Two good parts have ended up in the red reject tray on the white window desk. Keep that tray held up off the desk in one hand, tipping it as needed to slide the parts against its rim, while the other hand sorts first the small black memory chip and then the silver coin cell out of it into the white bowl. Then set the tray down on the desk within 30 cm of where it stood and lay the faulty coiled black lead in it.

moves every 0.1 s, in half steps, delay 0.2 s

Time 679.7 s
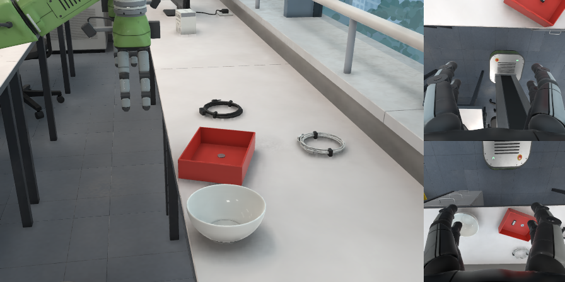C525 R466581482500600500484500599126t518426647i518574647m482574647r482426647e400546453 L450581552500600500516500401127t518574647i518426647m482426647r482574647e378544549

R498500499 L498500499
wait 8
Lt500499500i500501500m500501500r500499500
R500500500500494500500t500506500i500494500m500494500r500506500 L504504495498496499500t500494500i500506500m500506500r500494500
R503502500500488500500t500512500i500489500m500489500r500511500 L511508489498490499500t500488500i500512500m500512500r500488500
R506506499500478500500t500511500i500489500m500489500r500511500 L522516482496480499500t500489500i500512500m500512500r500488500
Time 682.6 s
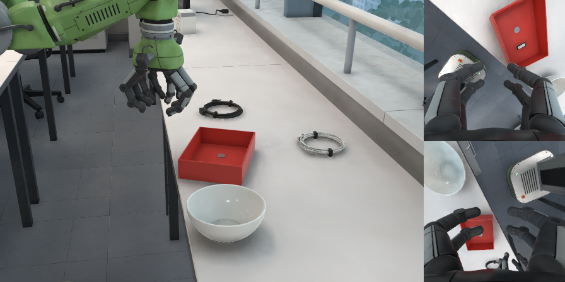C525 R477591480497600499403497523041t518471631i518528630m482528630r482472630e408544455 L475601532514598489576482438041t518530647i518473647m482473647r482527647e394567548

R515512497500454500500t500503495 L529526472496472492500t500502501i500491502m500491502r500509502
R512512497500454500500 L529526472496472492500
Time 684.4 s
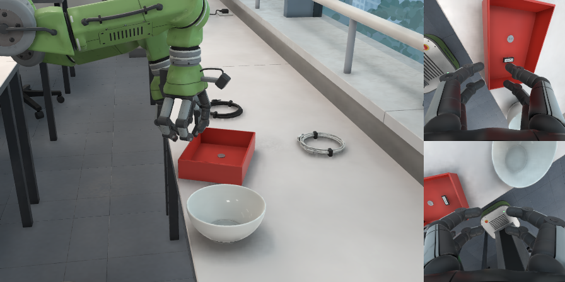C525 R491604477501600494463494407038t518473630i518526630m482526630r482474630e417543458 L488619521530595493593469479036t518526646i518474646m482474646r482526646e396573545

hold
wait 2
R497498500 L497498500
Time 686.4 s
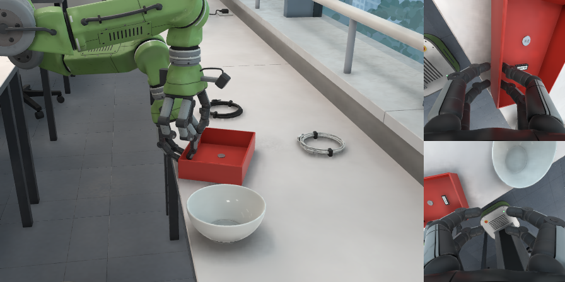C525 R491604477501600494463494407038t518473630i518526630m482526630r482474630e417543458 L487634521529595493593470479012t518514647i518486646m482486646r482513647e394575546

Lt500495500r500494500
Lt500494500i500505500m500505500r500494500
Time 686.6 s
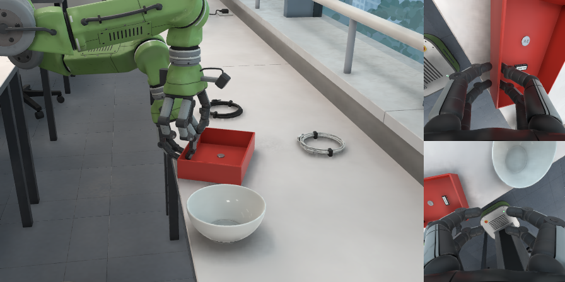C525 R491604477501600494463494407038t518473630i518526630m482526630r482474630e417543458 L487634521529595493593470479007t518511647i518489646m482489646r482510647e394575546

Lt500494497i500508496m500508496r500491496
Lt500484491i500523487m500524487r500476486
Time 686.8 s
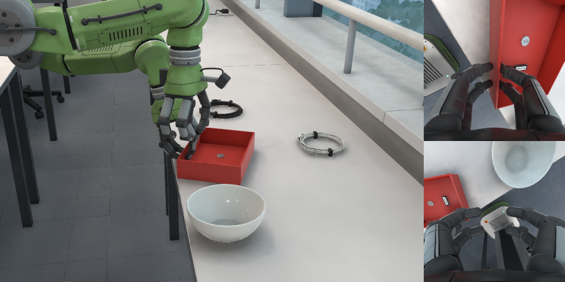C525 R491604477501600494463494407038t518473630i518526630m482526630r482474630e417543458 L488634521529595493593470479003t518509647i518490647m482490647r482508647e395575546

L497500500t500475483i500535475m500536475r500465474
L497496500t500473483i500537474m500537474r500463472
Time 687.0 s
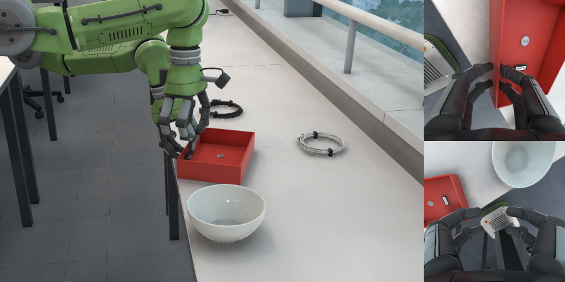C525 R491604477501600494463494407038t518473630i518526630m482526630r482474630e417543458 L487634521529595493593470479000t518508647i518491646m482491647r482507647e395575546

L497488500t500474483i500536475
L498480499
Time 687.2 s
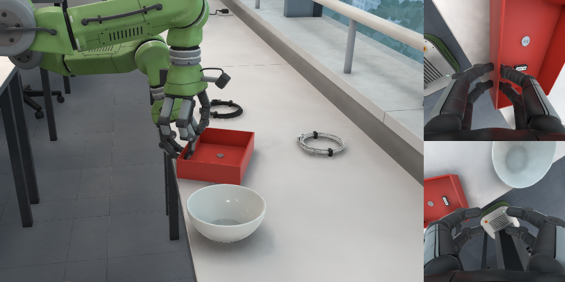C525 R491604477501600494463494407038t518473630i518526630m482526630r482474630e417543458 L487634521529595493593470479000t518507646i518492645m482492646r482506646e394575546

L492464494500504497500m500536476
L481454485500510497500i500535476
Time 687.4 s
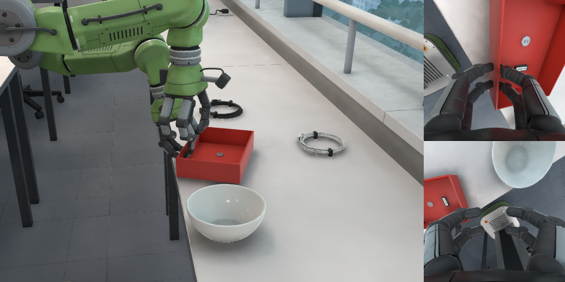C525 R491604477501600494463494407038t518473630i518526630m482526630r482474630e417543458 L487633521529595493593470479000t518506646i518493645m482492645r482506646e394575546

L464454472501518498500
L449462458500526500500
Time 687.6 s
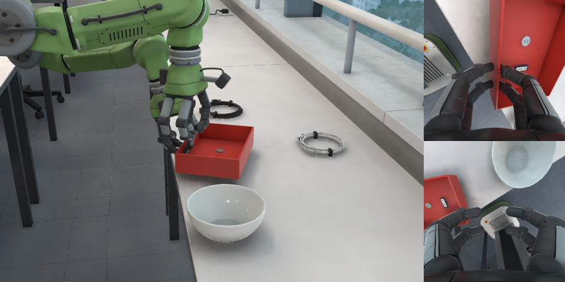C525 R491604477501600494463494407038t518473630i518526630m482526630r482474630e417543458 L487631521529595492593470478000t518506646i518493645m482492645r482506646e394575546

L438470449500530500500
R496500502 L435472447500532500500
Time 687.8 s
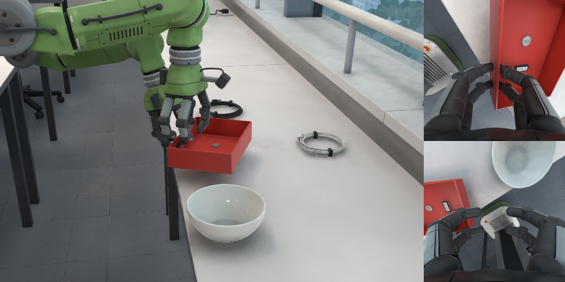C525 R491604477501600494463494407038t518473630i518526630m482526630r482474630e417543458 L482625517529595491590469470000t518506646i518492645m482493645r482506646e392574546

R488502509501500498500 L434472448500532500500
R479506517502500497500e481522498 L437472451498532499500e484496505
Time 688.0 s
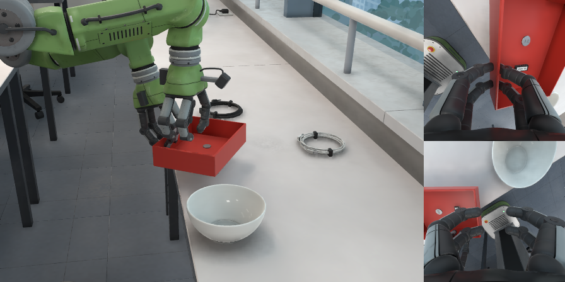C525 R491604477501600494463494407038t518473630i518526630m482526630r482474630e417543458 L476622512528595487587469461000t518506646i518493645m482492645r482506646e388574547

R465512529505500496500e471538495 L445476457498528499500e486498505
R455516538507502498500e465536493 L453480463497524500500e484496508
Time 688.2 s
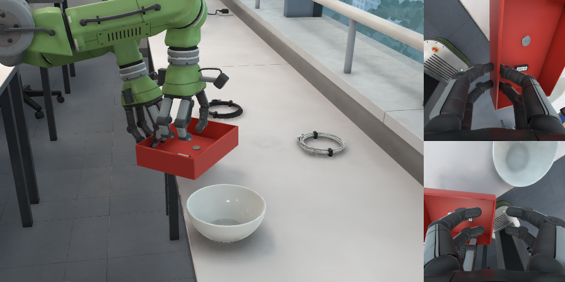C525 R489604478501600494463495407038t518473630i518526630m482526630r482474630e416543458 L469619506526595485582470451000t518506646i518493645m482492645r482506646e385574548

R457514535507502498500e469522494 L467486474497516500500e491494505
R470510525504502498500 L479490484498510499500e495496504
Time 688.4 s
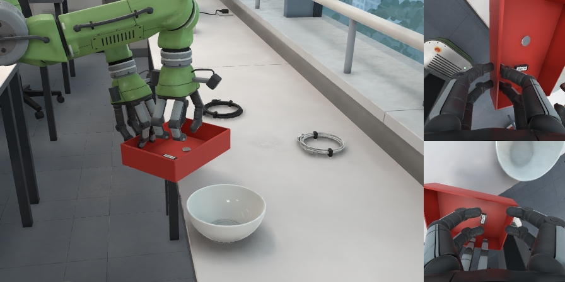C525 R486606482502600496463497407038t518473630i518526630m482526630r482474630e413547457 L464617502525595482577469444000t518506646i518493645m482492645r482506646e383574549

R483506512 L491496493
L497496498500502500500
